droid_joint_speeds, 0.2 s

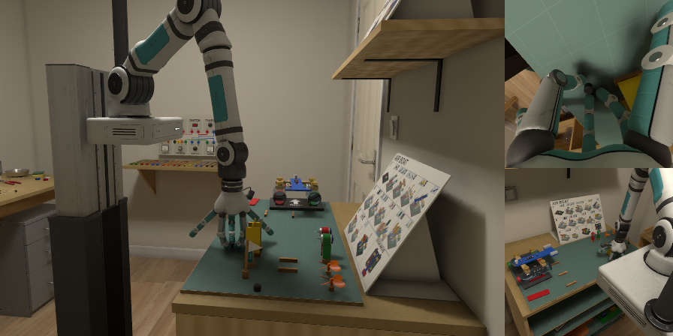R joints 27 50 119 0 11 51, 428 -187 884, 1 0 -100, 20 -98 0, 26, tips 0 -21 146, 113 -37 129, 12 17 146, -12 17 146, -112 -37 129. Torso joints 861. Base. Camera 600 -1149 1245, -12 98 -15, 99 12 1

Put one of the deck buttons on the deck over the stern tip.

[0.00, 0.00, 0.00, 0.00, 0.00, 0.00, 0.89, 0.000, 0.018, 0.000, 0.000, 0.000, 0.000, -0.005, -0.011, 0.000, 0.008, -0.012, 0.000, 0.000, 0.000, 0.000, 0.000, 0.000, 0.000, 0.00]
